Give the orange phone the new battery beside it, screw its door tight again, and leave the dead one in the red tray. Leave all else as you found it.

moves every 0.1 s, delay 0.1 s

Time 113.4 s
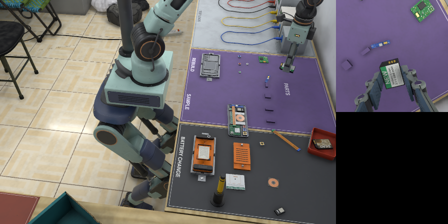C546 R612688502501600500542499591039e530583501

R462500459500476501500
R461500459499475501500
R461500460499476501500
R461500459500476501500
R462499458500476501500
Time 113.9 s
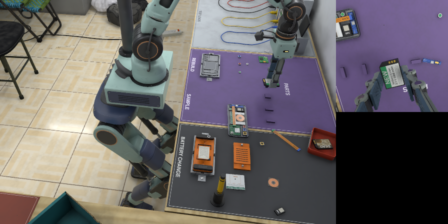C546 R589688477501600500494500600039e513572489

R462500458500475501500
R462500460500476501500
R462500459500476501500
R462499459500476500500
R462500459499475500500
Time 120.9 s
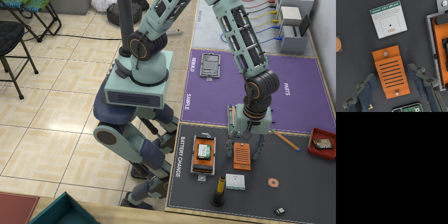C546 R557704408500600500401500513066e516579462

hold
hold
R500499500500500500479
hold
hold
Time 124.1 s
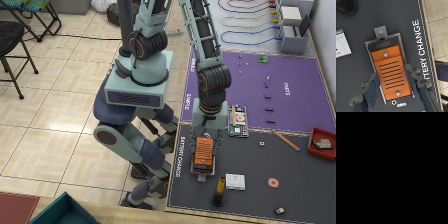C546 R526699408500600500401500513051e498571468

hold
hold
R500502500500500500511
hold
hold
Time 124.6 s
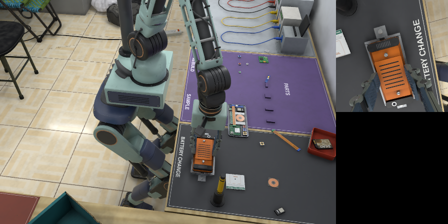C546 R526700408500600500401500513054e499571467

hold
R500499500
R500493500
R500487502500500500460
R501487511500500500460
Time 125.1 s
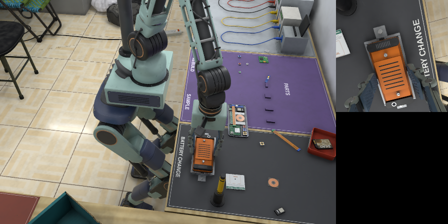C546 R526699408500600500401500513062e498571468

R501492520500500500460
R501497522500500500466
R501499517
R501500509
hold
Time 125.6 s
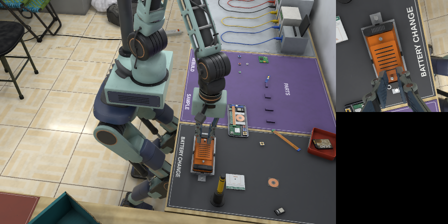C546 R526695416500600500401500513018e493568475

hold
hold
R500496500
R500492500
R500490500
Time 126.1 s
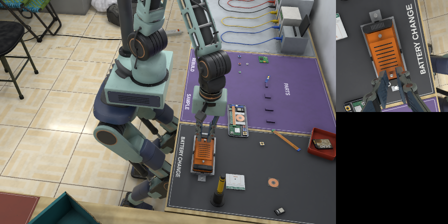C546 R527693417500600500401500513018e492568476

R500490500
R500489500
R500489500
R500490500
R500490500
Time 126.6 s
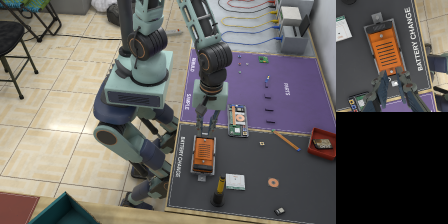C546 R526688417500600500401500513018e489567479

R500489500
R500489500
R500489500500501500500
R500490500500505500500
R500493501500518500500
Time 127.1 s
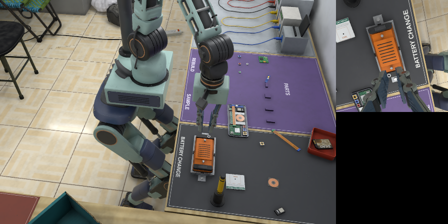C546 R527682417500600500401500516018e486566481

R501498501500532500500
R501499501500543500500
R501499501500550500500
R501499502500553500500
R501500502500553501500
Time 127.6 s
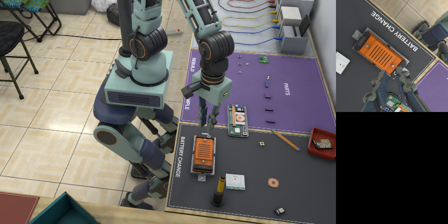C546 R527681418501600500434501575018e486566482

R501501501500552501500
R502503501500550500500
R502504502500539500500
R501504502500527500500
R500503500500514500500
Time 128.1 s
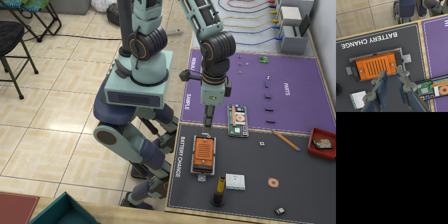C546 R528682419500600500512500599018e486566481

hold
R500500500
hold
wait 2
R500492500
R500483498500502500517
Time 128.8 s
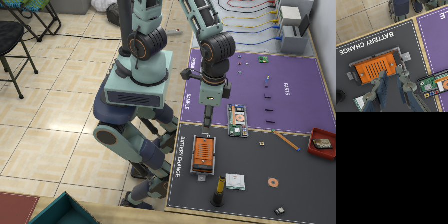C546 R528681419500600500520500598018e486566482

R501476489500511500500
R503474476500522500500
R504481464500533500500
R505491458500540501500
R506496454500543501500
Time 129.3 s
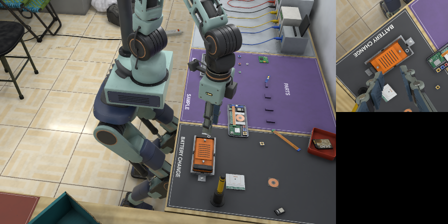C546 R529671407500600500555500583035e488567479

R505497453499543500500
R505497451499544500500
R506498450499543500500e533519469
R506499451499539500500
R505500455499533500500
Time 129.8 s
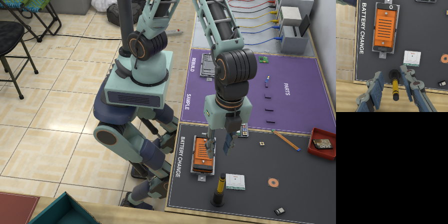C546 R533669379500600501599500512035e508577459

R503500467499523500500
R502500479499514500500
R501500491499507500500
hold
R500500500
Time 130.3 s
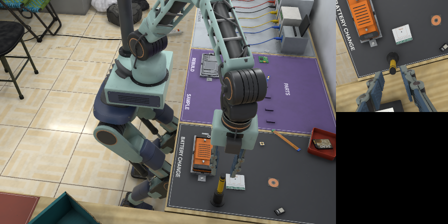C546 R534669368499600501599501486035e513583452

hold
R500501500
R500506500
R500513500
R501525500
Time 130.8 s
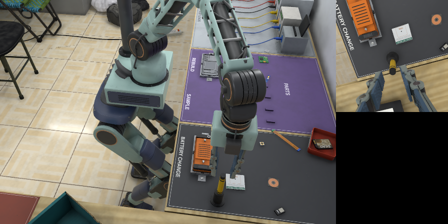C546 R534672368499600500599501486035e514583451

R501535500
R500535500
R500530500
R500521500
R500514500
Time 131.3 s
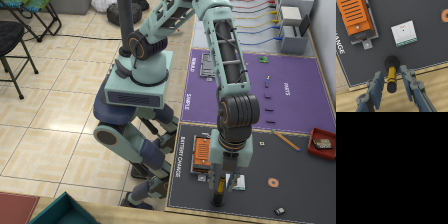C546 R534688368499600500599501486035e517586448

hold
R500501500
R500500500
R500500500500500499465
hold
hold
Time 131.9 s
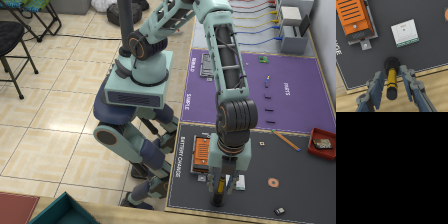C546 R534690368500600500599500486033e517587448

hold
hold
hold
hold
hold
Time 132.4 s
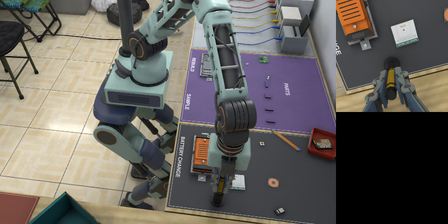C546 R534690368500600500599500486014e516587448

R500494500
R500485500
R500474500
R500468500
R500472500
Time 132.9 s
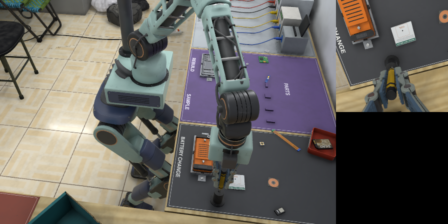C546 R534682368500600500599500486013e515585449

R500480500
R500491500
R500497500
hold
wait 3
Re503496500
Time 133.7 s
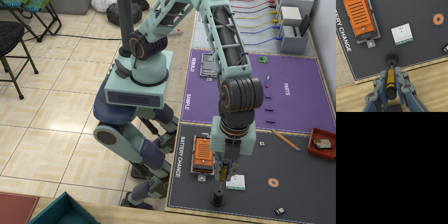C546 R534675368500600500599500486013e514583451

R500501500e504492499
Re503490498
Re503488498
Re503486497
Re503485496
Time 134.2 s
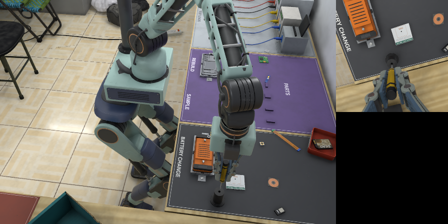C546 R534675368500600500599500486013e515578450

Re504485496
Re504484496
Re504484495
Re504485495
Re503487496
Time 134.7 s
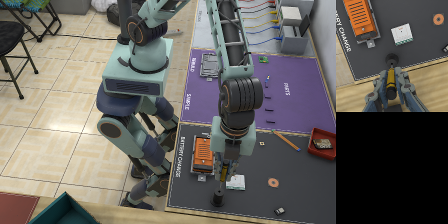C546 R534675368500600500599500486013e518569447

R500499500e503489497
Re503490497
R500499500e502492498
Re501495499
hold
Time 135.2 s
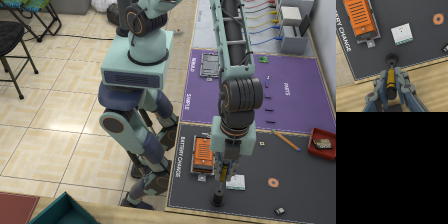C546 R534675368500600500599500486013e519565445

hold
R499500506500494501500
R498500513500486500500
R497500525500475500500
R495501536500465500500
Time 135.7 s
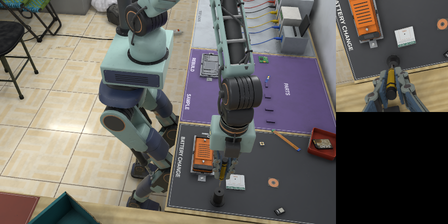C546 R533675372500600500600500501013e517561448

R495502545500456500500
R495503549501451500500
R494504550501451500500
R494504547501455500500
R495504542501462500500
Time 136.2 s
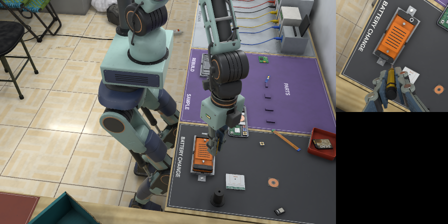C546 R531677394500600499572501569013e507552459

R496505536501471501500
R496507532501478501500
R497507529501482500500
R497506524501486500500
R498505518501490500500
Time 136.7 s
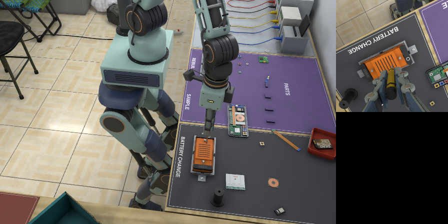C546 R528680414500600499527501596013e499546468

R499503510
hold
R500499500500500500500
hold
R500500500
R501503499
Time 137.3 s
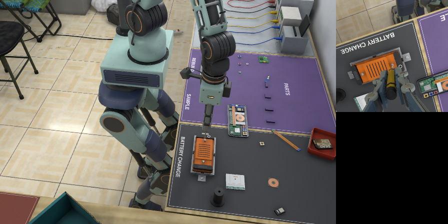C546 R527681419500600500518500598013e498546469

R501505500
R501505500
R500504500
R500503500
hold
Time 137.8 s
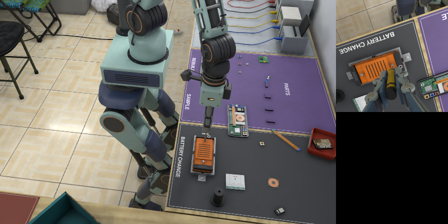C546 R528683419500600500518500598013e500546468

hold
R500501500500509500500
R500501500500520500500
R500501500500535500500
R500501500499546500500
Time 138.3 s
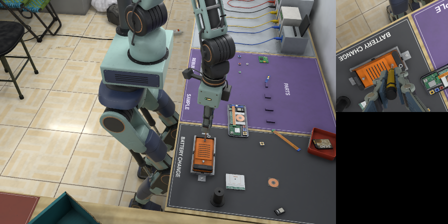C546 R528683419500600500537500593013e500546468

R500501500499552500500
R499501500500554500500
R499501500500554500500
R500501500500554500500
R500501500500553501500
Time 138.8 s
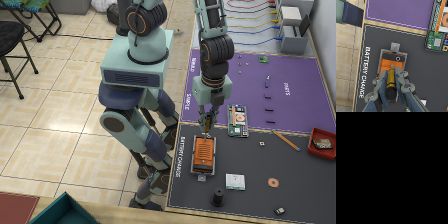C546 R527683419500600500598500522013e503547470

R500501500500553501500
R500501501499554500500
R500501501499555500500
R500501501500554500500
R500501500500554500500
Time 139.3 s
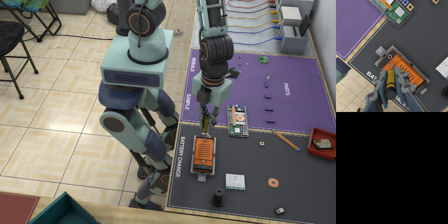C546 R527683419500600500565500424013e509548474

R500501500500554500500
R500501500500553501500
R501501500500553501500
R501501501499554501500
R500500501499554501500
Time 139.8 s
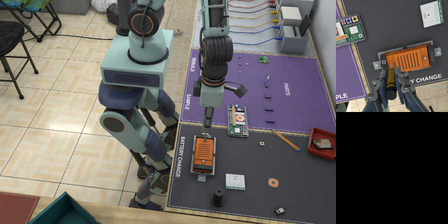C546 R528684419500600500471500404013e516550479

R500500500500553500500
R500500500500552500500
R501500499500550501500
R501500500499540501500
R500500500499527500500
